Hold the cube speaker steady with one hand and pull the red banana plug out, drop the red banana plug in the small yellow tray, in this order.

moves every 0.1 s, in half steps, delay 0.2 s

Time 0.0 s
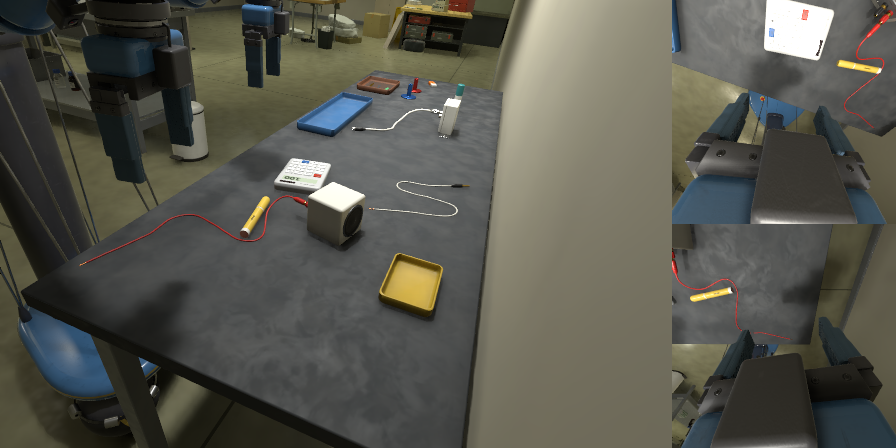C534 R455551354500600500481500402094e389517393 L471551452500600500481500402094e408516495

hold
B502499498
B506497495
B513493490
B519490484
B523487480
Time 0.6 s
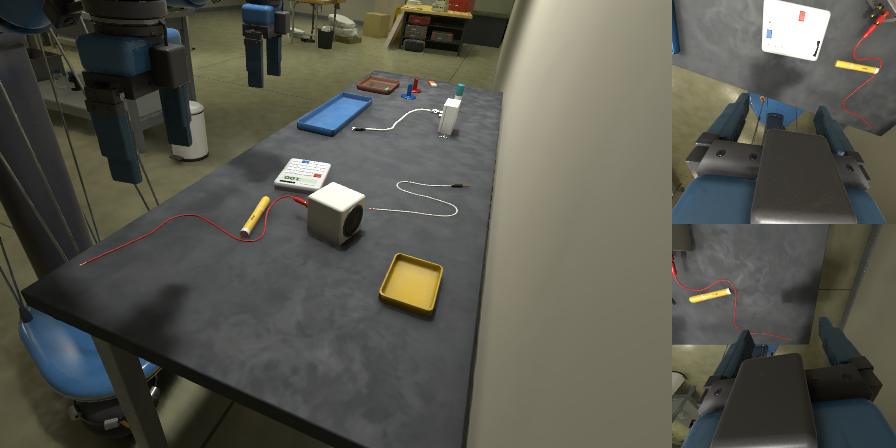C534 R455550351500600500480500402094e390517390 L472551448500600500480500402094e411516492

B526485477
B529484476
B530484475
R498498502 B529484475
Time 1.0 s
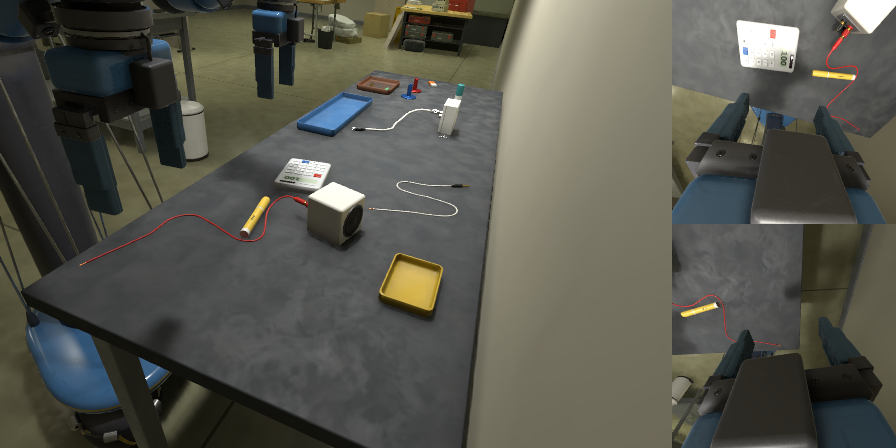C534 R457551334500600500473500404094e394517378 L481551430500600500473500404094e422516479

B526485477
L498498502 B523487480
B519490484
B513493488
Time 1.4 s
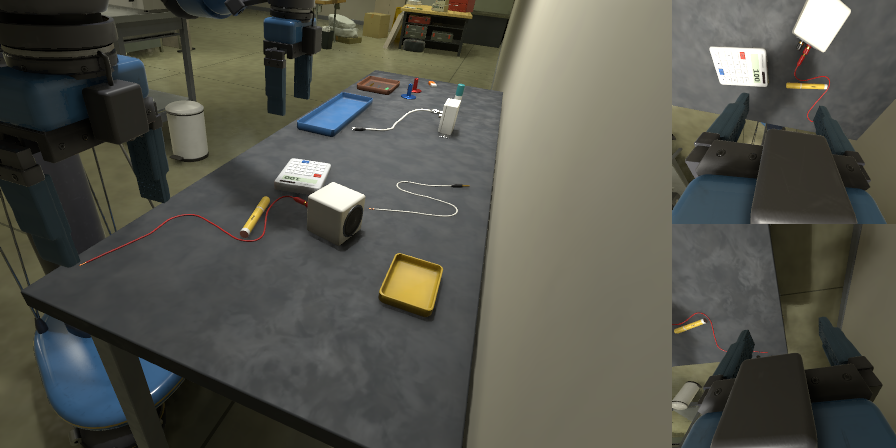C534 R457551317500600500466500406094e398517366 L488551411500600500466500406094e433516464

B507496494
hold
hold
hold
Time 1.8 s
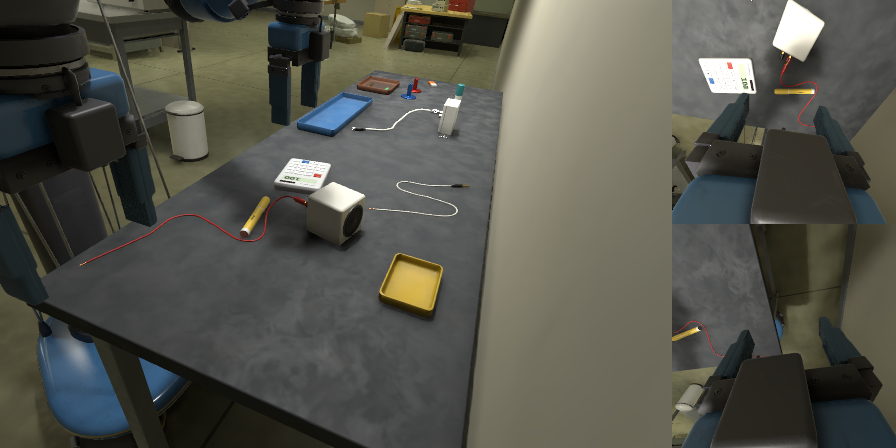C534 R457552312500600500464500407094e399517362 L490551405500600500464500407094e436516460

hold
hold
hold
R506502517501502494500 L506500497500502500500
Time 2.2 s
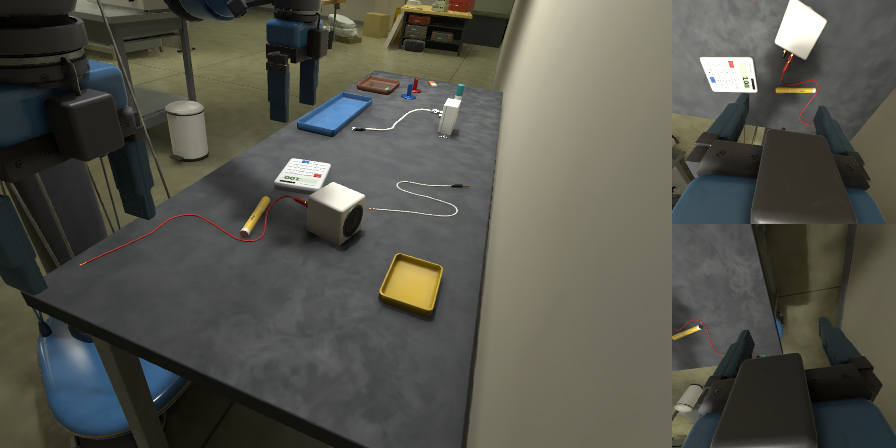C534 R457551313500600500464500407094e399517362 L490551406500600500464500407094e436516460

R509502541501506488500 L511500495500504500500
R515502566504508484500 L515500494500506500500
R518504585505510478487 L521500492500508500500
R523506595505512476500 L528502487500510500500
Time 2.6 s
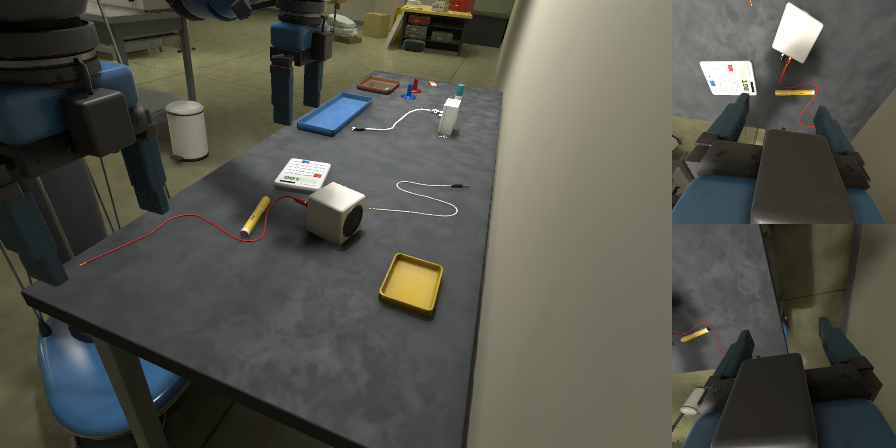C534 R459552321508600501461504408094e395520367 L492552404500600500462500408094e437515458

R527508598507514475474 L532504484500512500500
R527508598507514473500 L539506480500514500500
R525508599507514473476 L541506479500514500500
R525506601507514473500 L537504480498514500500
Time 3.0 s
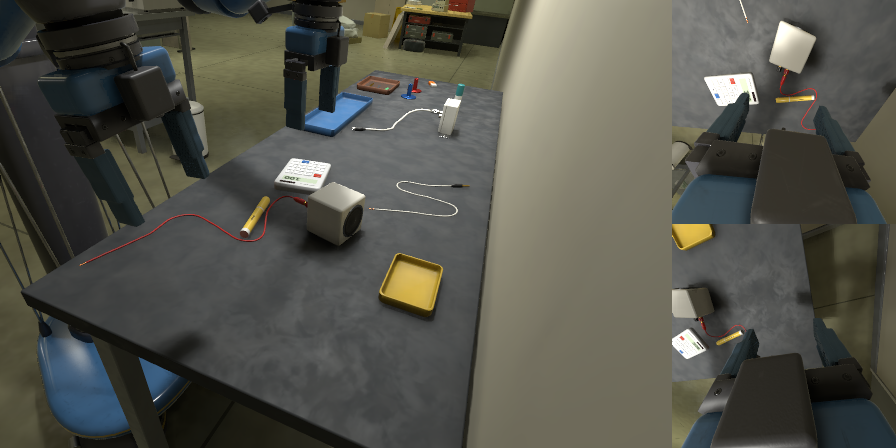C534 R464553342527596503454516413068e385525379 L499553401499600501453500412094e443511455

R527504602507514473487 L532502484498512498500
R525504601507514473500 L528502487500510498500
R525506599507512473487 L523500489500508500500
R525506599507512471500 L517500492500506500500
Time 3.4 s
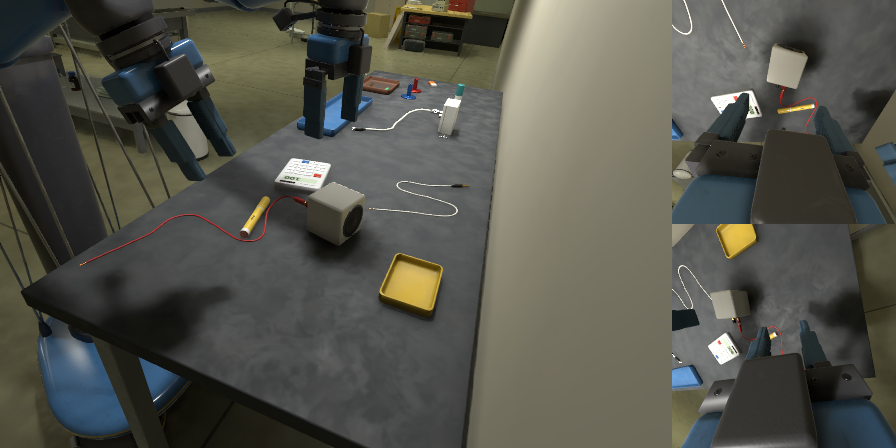C534 R470555365546589504449530419043e372528388 L507554397500600500445500416094e448505451

R525504599507514471500 L511502493500504500500
R525504598505514472500 L507500495
R525504598505512472500
R523504593507512475500
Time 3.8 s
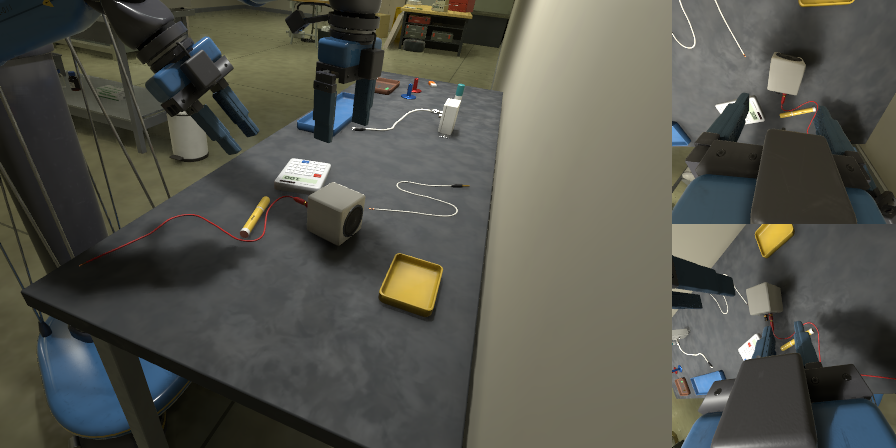C534 R475556386564577502449544426030e360528391 L510554396499600501442500418094e451502449

R520502585507512477500
R517502564504508480500
R511502544502504486500
R505500523
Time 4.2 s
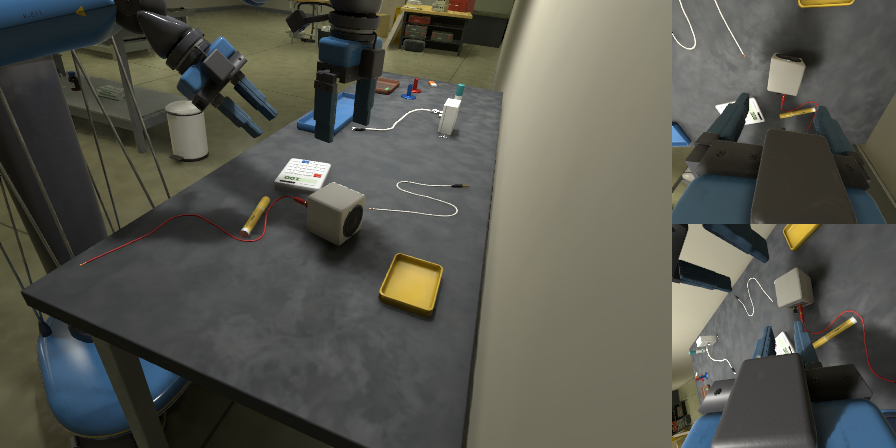C534 R480556404576565499451556433030e357528389 L510554396500600500442500418094e451502449

hold
R500500500
hold
hold
R500508500e498508500 L500508502e498510502
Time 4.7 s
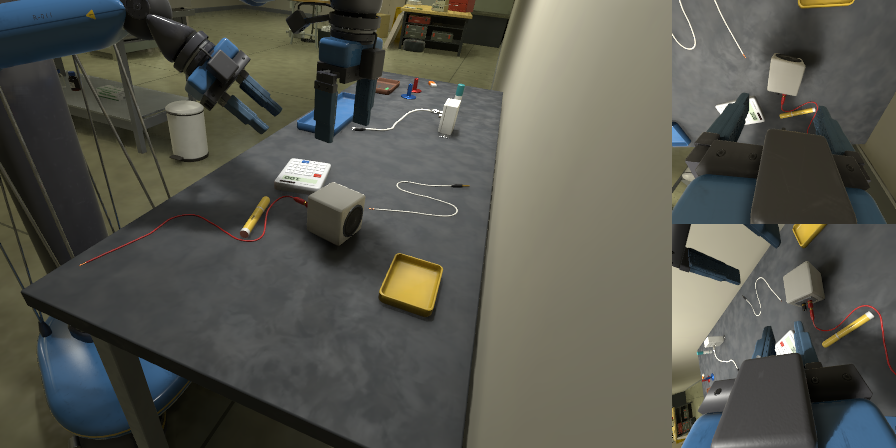C534 R480556407578563499452557433030e358528389 L510554396500600500442500418094e451502449

R500524500e498524500 L500522502e498526502
R500538500e498538500 L500538500500502500500e498538500
R500548500e498542500 L500548498e498544500
R500552500e498542500 L500552500e498544500
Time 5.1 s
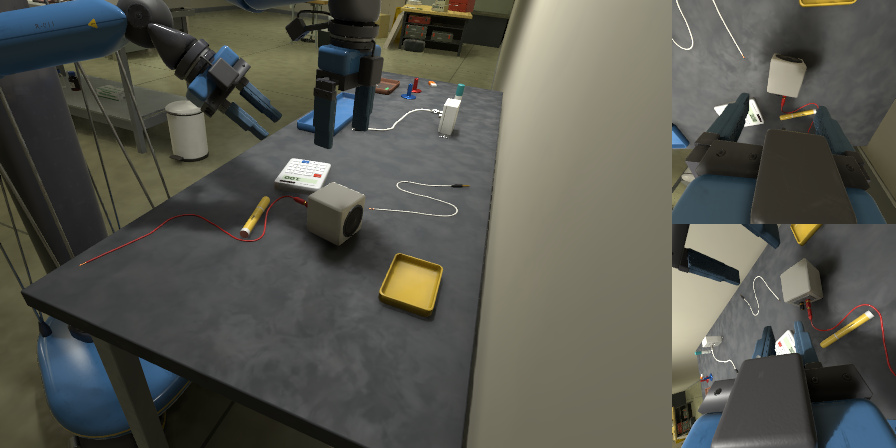C534 R480562407578563499453557433030e357532389 L510559396500600500442500419094e451507449

R500546500e498540500 L500546500e498542502
R500540500e500540500 L500540500e500540500
R500538500e500540500 L500538500e500540500
R500538500e500540500 L498540500e498542500
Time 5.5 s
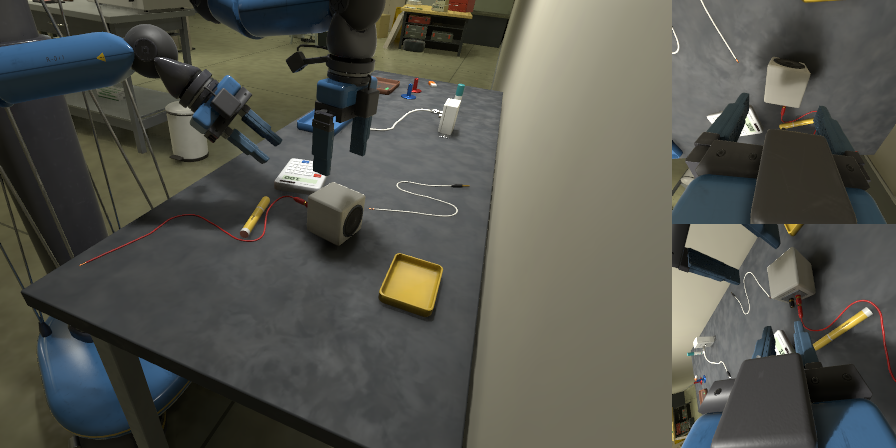C534 R480572407578563499452557433030e357541389 L510570396500600500442500419094e451517449

R500538500e500540500 L500538500e498542500
R500532500e500542500 L500532500e500542500
R500520500e500534500 L500520500e500534500
hold
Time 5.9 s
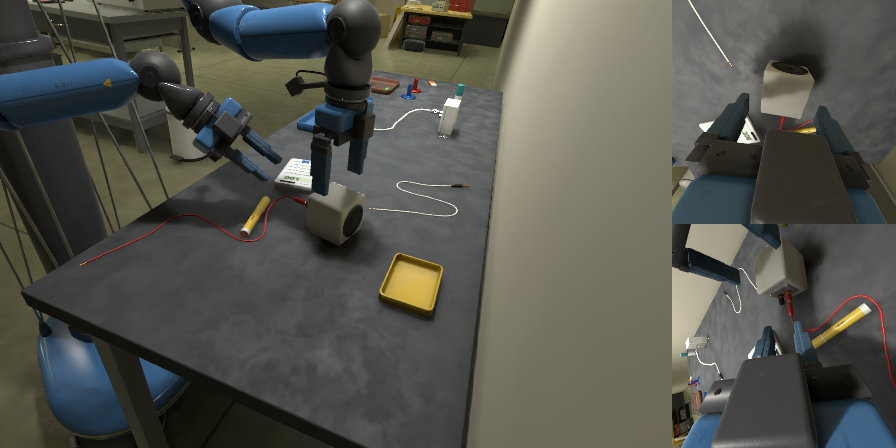C534 R480581407578563499453557433030e357551389 L510578396500600500442500419094e451526449

hold
hold
hold
hold
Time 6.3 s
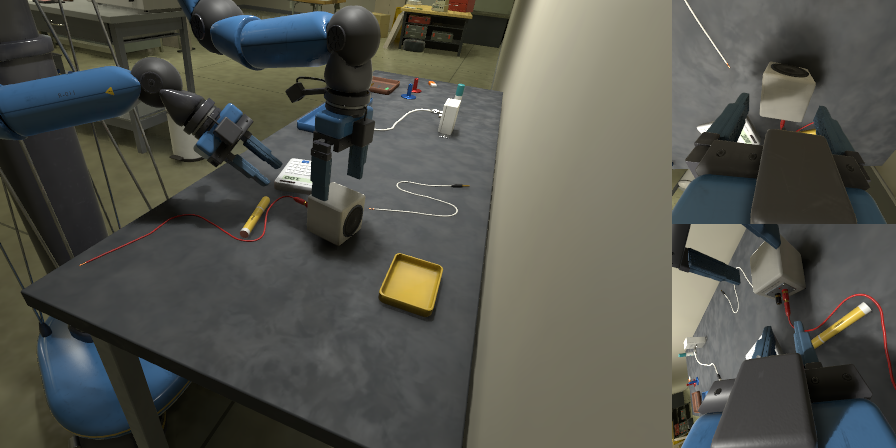C534 R480581407578563499453557433030e358553389 L510579396500600500442500419094e451528449

R508514497500502500500 L500514498
R521526492 L500530498
R535538492500502498500 L500544496500502498500
R545544493500502498500 L500552496
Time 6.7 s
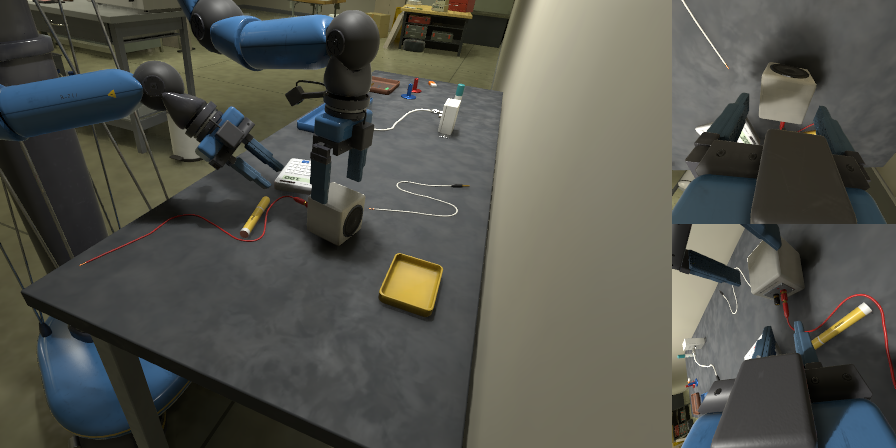C534 R483584406578563498452557434030e359553389 L510582396500600500442500419094e451528449

R541538495500502500500 L500546500
R533526496 L500534500
R522518499 L500524500
R516514500 L500518500
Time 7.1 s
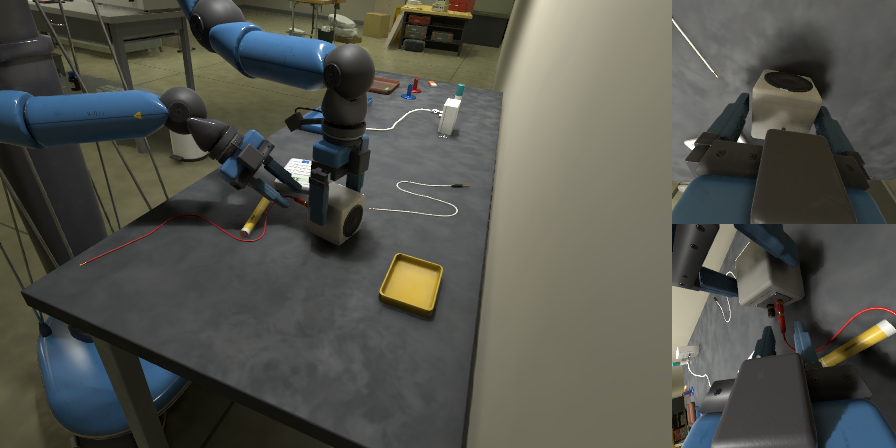C534 R492592405578563497451558434030e367553391 L510592395500600501441501419094e451527449

L500510502
hold
R500500502
L500500500500500500469
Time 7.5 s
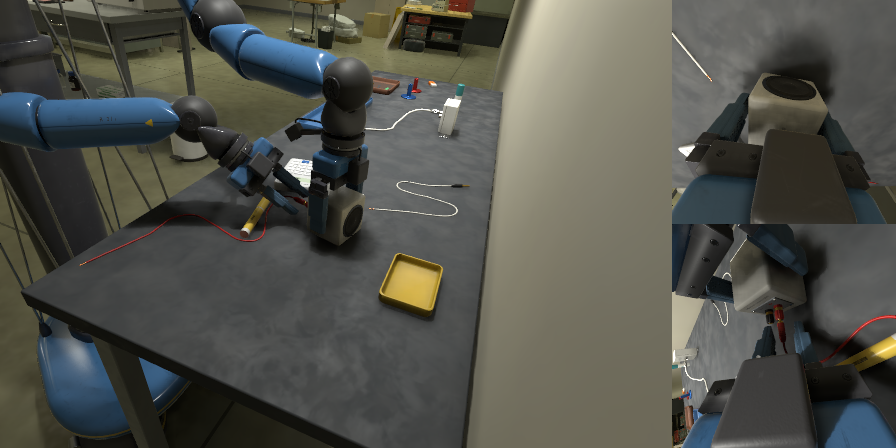C534 R494594405578562497451558434030e369553391 L510595395500600500441501419094e451527449

hold
hold
hold
hold
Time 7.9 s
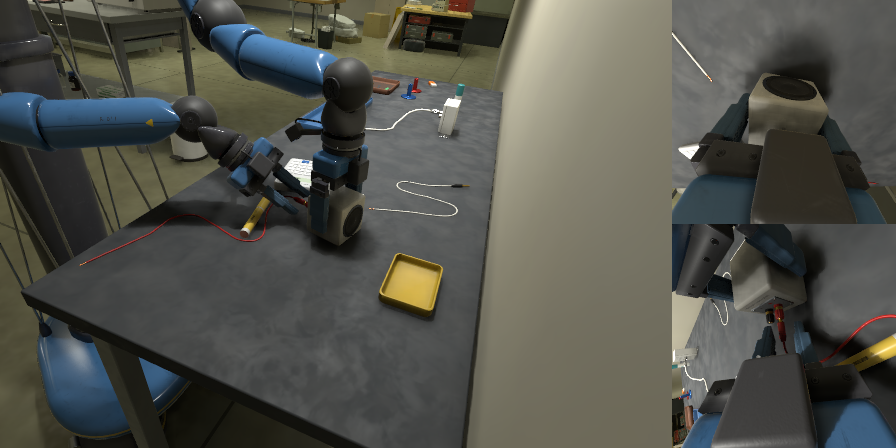C534 R494594405578563497451558434030e370553391 L510595395500600500441501419079e451527449

hold
hold
hold
R500500500500500500470
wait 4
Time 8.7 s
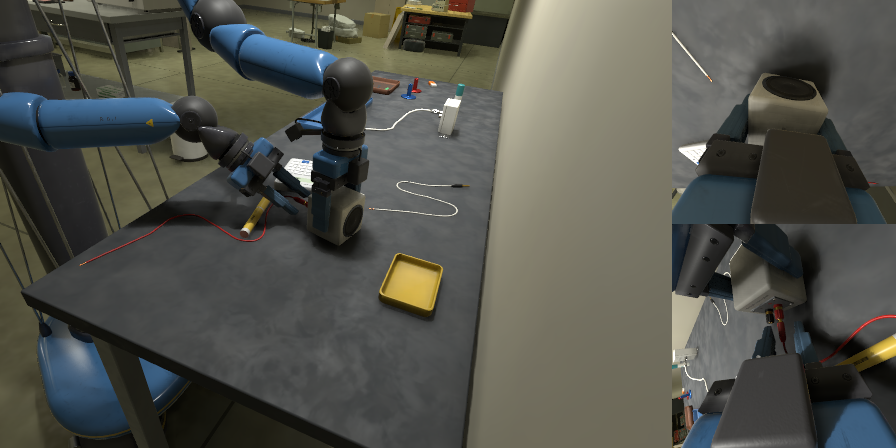C534 R494595405578563497451558434017e370553391 L510595395500600500441501419079e451527449

hold
R494500501
R487500505
R483500510
R478500514
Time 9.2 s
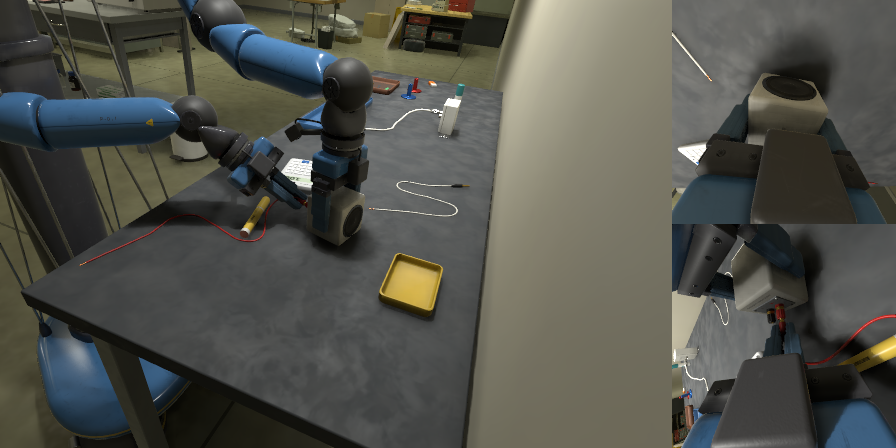C534 R494594406578562497452558434008e369553391 L510595395500600501441501419079e450528449

R474500517
R474502517
R482500512
R491500505
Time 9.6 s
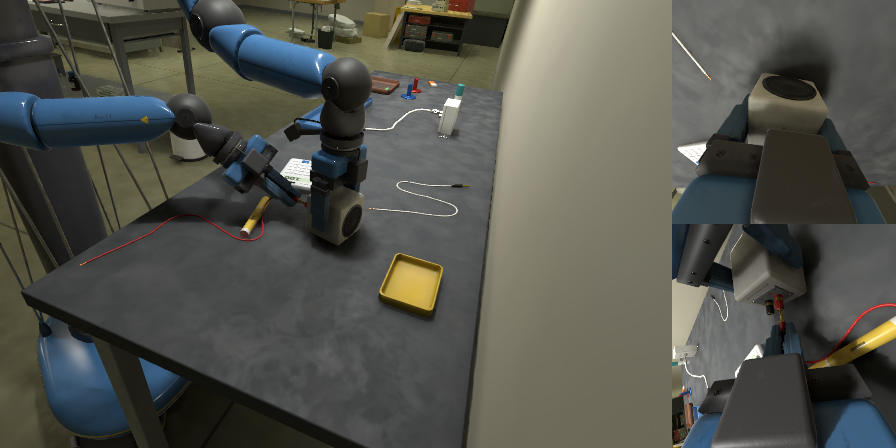C534 R489594408578562497452558434008e366553391 L510595395500600500441501419079e451527449

hold
hold
hold
hold
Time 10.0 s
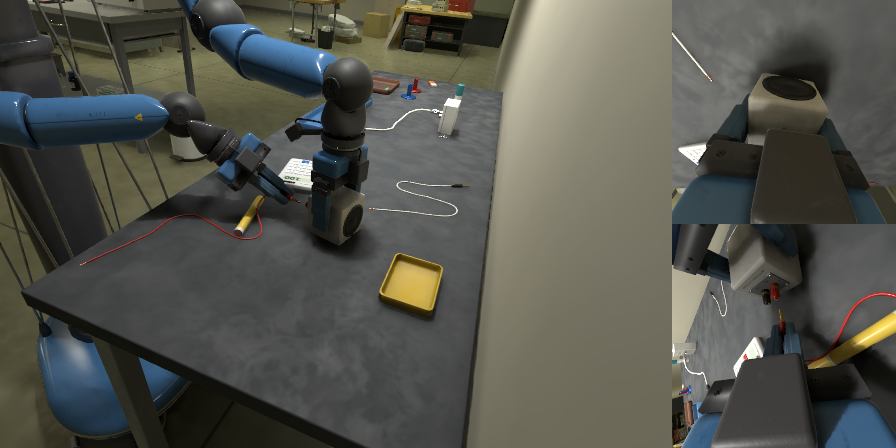C534 R488595409578563497451558434008e365553390 L510595395500600500441501419079e451527449

hold
hold
hold
R498486498 L498498500500500500515
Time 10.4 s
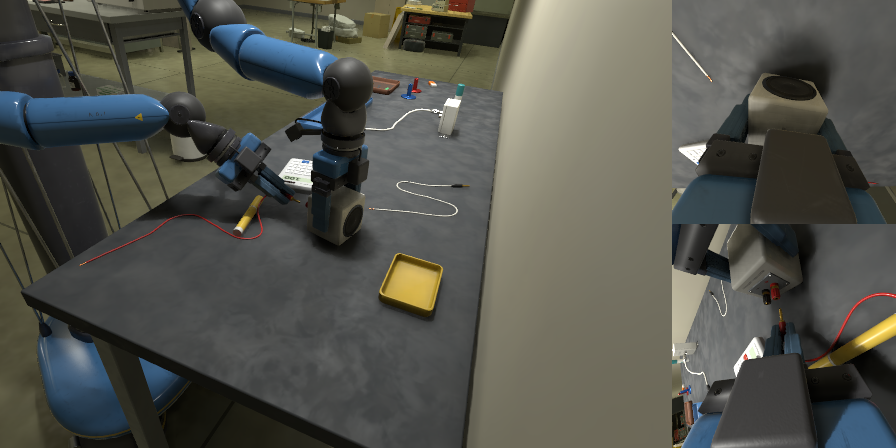C534 R488594409578563497451558434008e365553390 L510595395500600500441501419079e451527449

R497472492498498502500
R495462477496498504500
R494454463495498506500
R494456445493496505500
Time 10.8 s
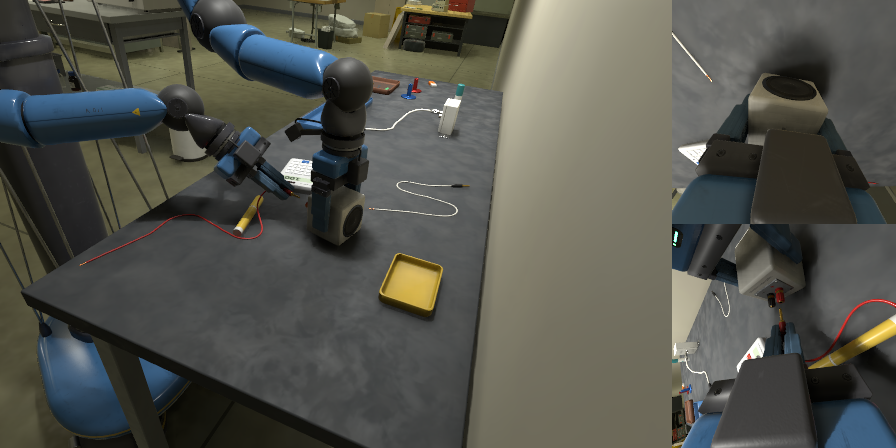C534 R487589407577563497451556433008e364553390 L510595395500600500441501419090e451527449

R494466431491494505500 L500500500
R495478421491496505500
R499486417491496505500 L500498500
R511492419491496507500 L500482500
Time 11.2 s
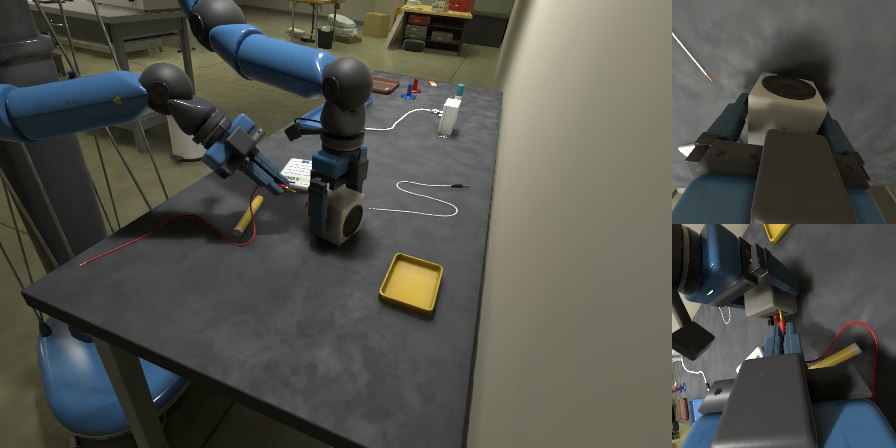C534 R486582393575566496452550428008e363553391 L510595395500600500441501419094e451527449

R523496424491496507500 L500464500
R542500432491496505500 L500442500
R557504444491496505500 L502426504
R568506455491496507500 L509422523
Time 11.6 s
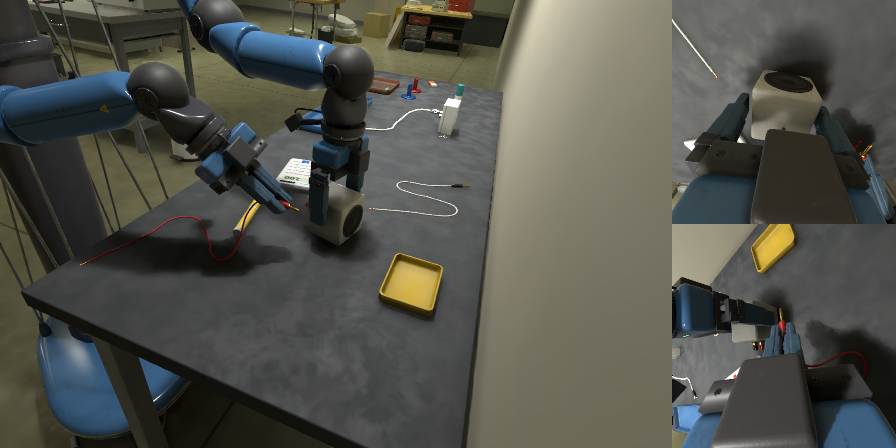C534 R491581376572569495453543423008e371553390 L510587395501600500441501419094e450528449

R572508466491494507500 L517428546
R577508477491494507500 L525440565
R578508483491496505500 L531452578500500500500
R580510487491496505500 L531460576496500496500
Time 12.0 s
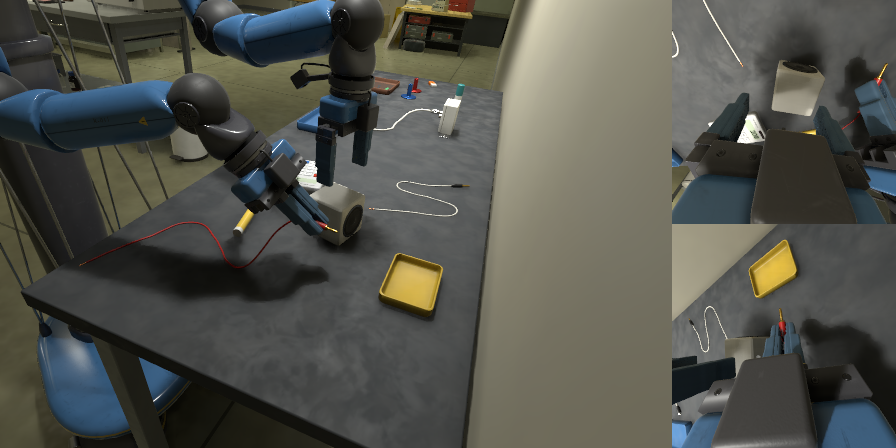C534 R507583368568573493454536419008e389550386 L513571404501600500441501419094e452529453

R580512487491494505500 L528464568493500491500
R578514487493494505500 L522472551493500489500
R576516487493496505500 L514482534497500492500
R568518488493496505500 L506490515
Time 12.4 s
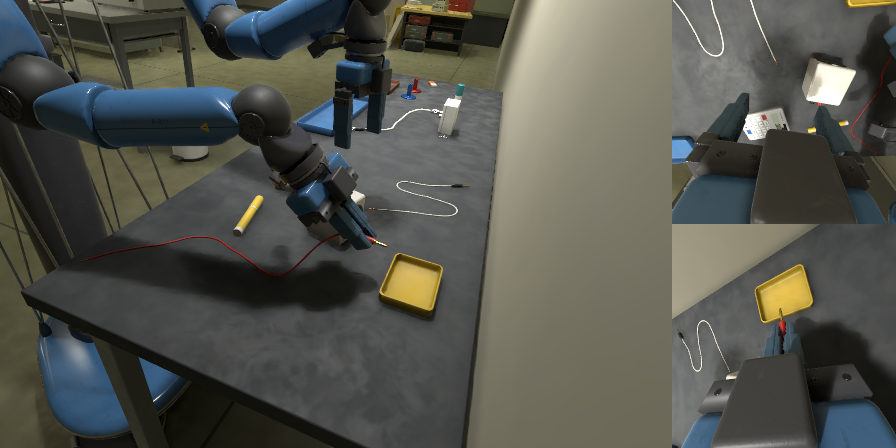C534 R525586364566575492456529415008e408542383 L519563419507600495441500419094e452533461

R555518490494496503500 L502498504500500498500
R541518495496498502500
R527514497
R512506499
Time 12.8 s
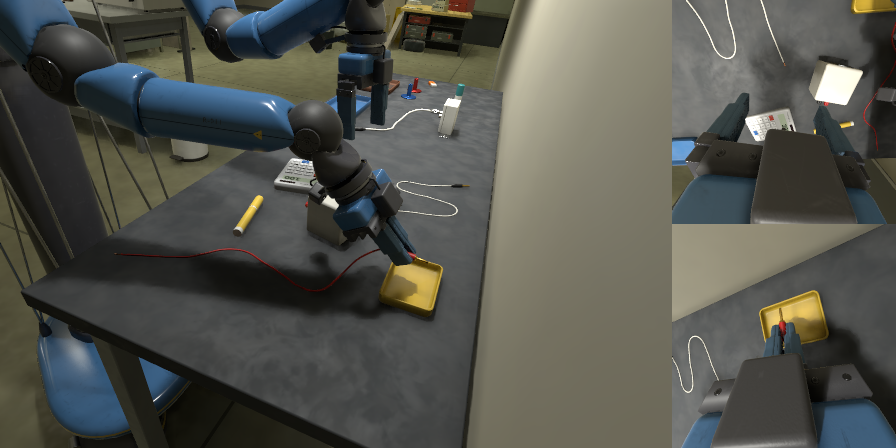C534 R538590362564577490457524413008e423532381 L520562421509599495441501419094e452534462

hold
hold
hold
hold
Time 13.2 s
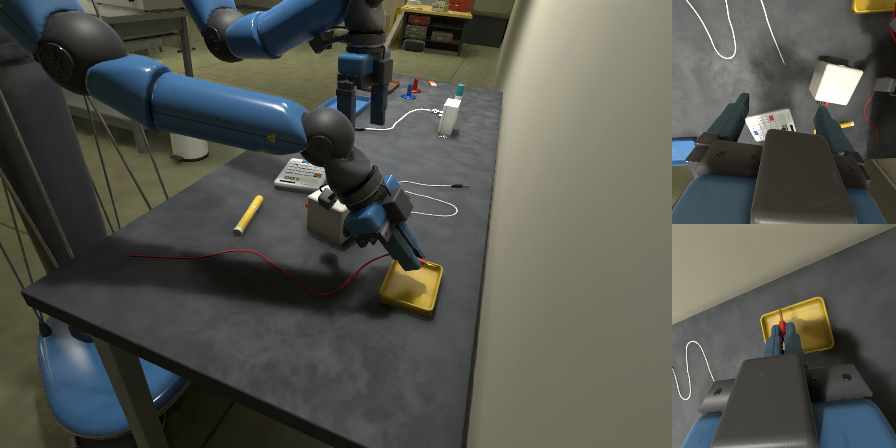C534 R540591362564576490457524413008e425530381 L520562421509599495441501419094e452534462

R500512498
R500522496
R501522494
R499520494498500502520
hold
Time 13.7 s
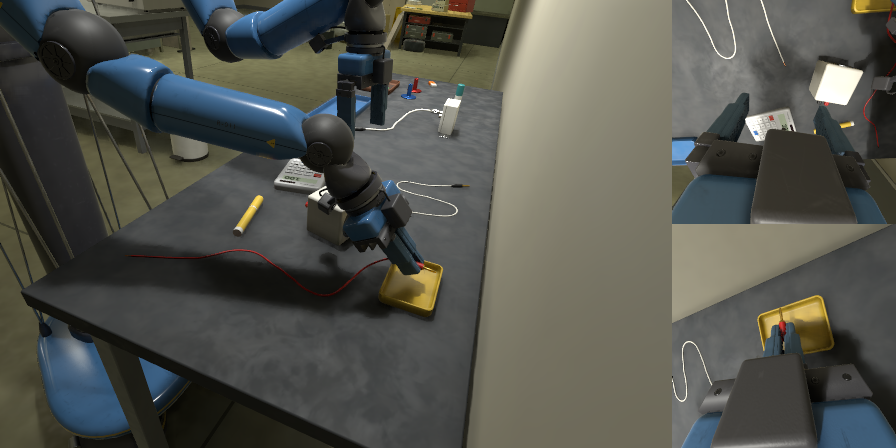C534 R540594361564576490457524413008e427529380 L520562421509599495441501419094e452534462

R500502500500500500500
hold
hold
hold
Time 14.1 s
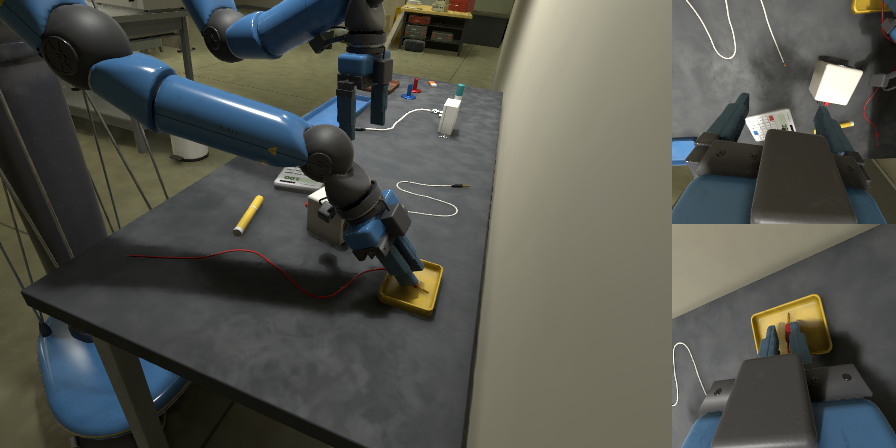C534 R540596361563577489457523413028e428528380 L520562421509599495441501419094e452534462

R498498500
R494486501
R490468503
R481448504
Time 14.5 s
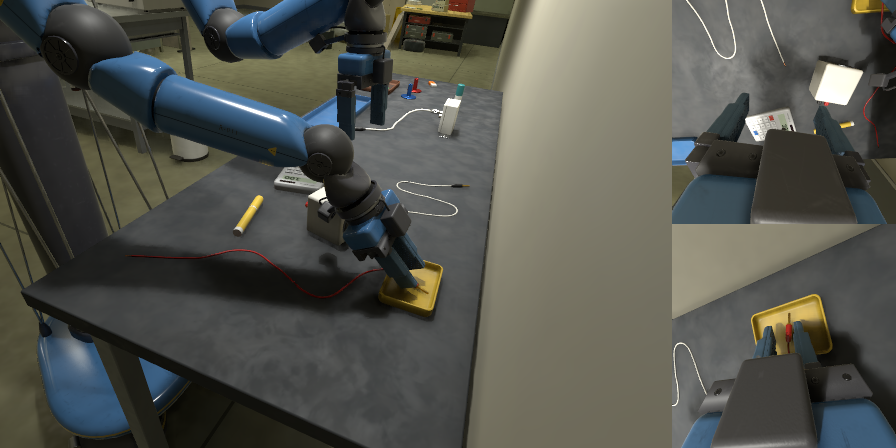C534 R540596361563577489457523413028e426529380 L520562421509599495441501419094e452534462

R475432505
R473426505
R475430503
R482446502
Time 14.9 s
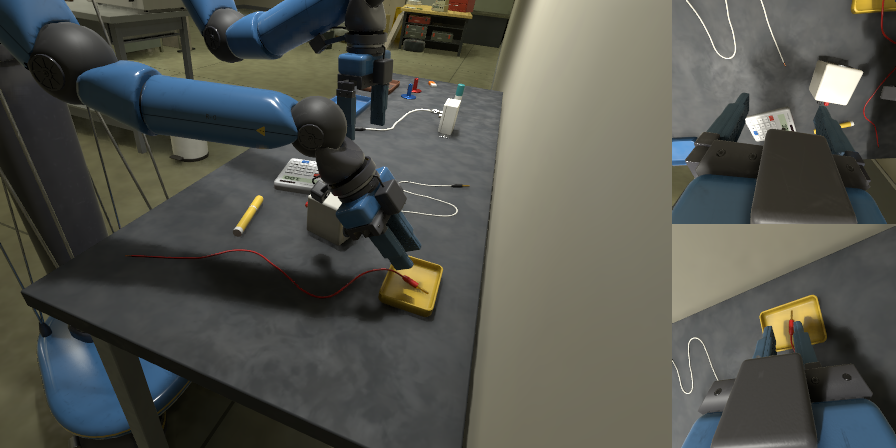C534 R535583362563577489457523413028e419535382 L520562421509599495441501419094e452534462

R488464503
R494482501
hold
hold
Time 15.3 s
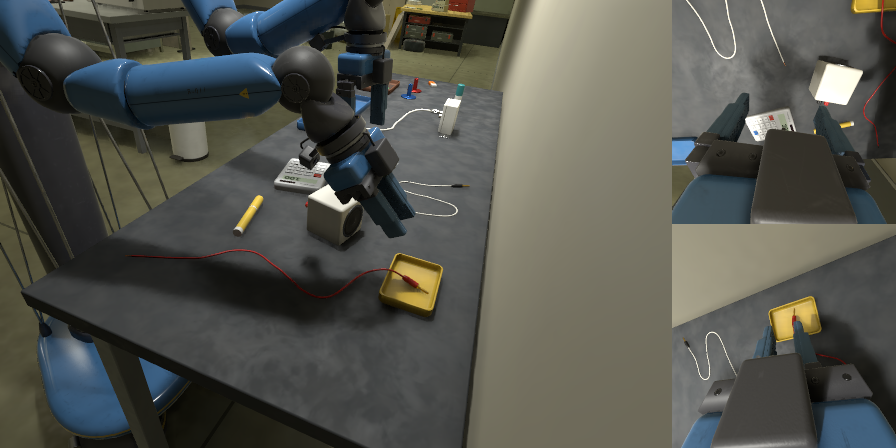C534 R532573362563577489457523413028e416537382 L520562421509599495441501419094e452534462

R500500500
hold
hold
hold
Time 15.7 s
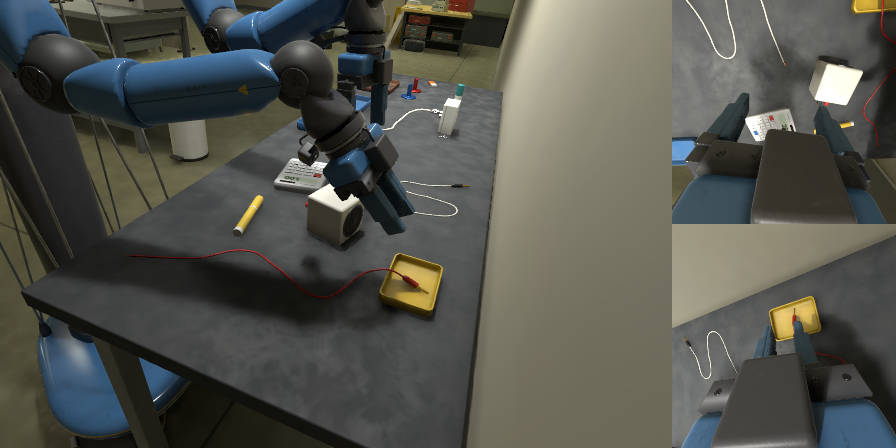C534 R532573362563577489457523413028e416537382 L520562421509599495441501419094e452534462

hold
hold
hold
hold
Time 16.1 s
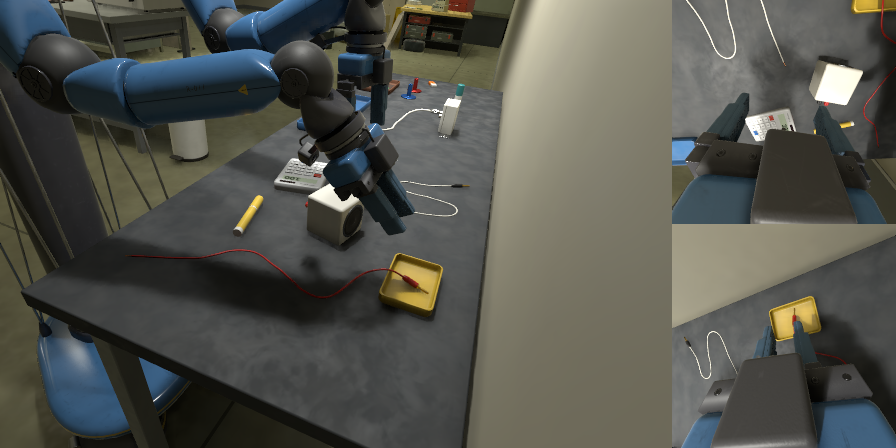C534 R532573362563577489457523413028e416537382 L520562421509599495441501419094e452534462

done
